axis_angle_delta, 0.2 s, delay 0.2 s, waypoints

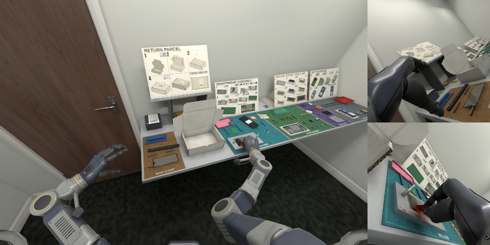R 646 -399 42, 66 -22 -72, 75 6 66, 0, tips 16 41 123, 17 51 125, 6 45 63, -10 43 56, -22 41 51. L 428 282 176, 64 -51 -57, -45 35 -82, 96, tips 15 12 123, 21 -106 124, 4 -106 125, -13 -107 122, -28 -104 102. Base. Head 0 40. Camera 117 0 664, 76 0 -65, 0 -100 0

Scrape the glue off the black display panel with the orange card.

right position: 3.2 0.5 -0.1; rotation: 0.18 0.96 -0.22 0.6; gripper: 0.1; thumb: 0.4 1.7 -0.7; index: 0.3 -2.0 -0.9; middle: 0.0 0.0 0.0; ring: 0.0 -0.1 0.0; little: 0.0 0.0 0.0
left position: 0.1 0.0 0.0
base: 0.0 0.0 0.0
head: -0.1 0.0
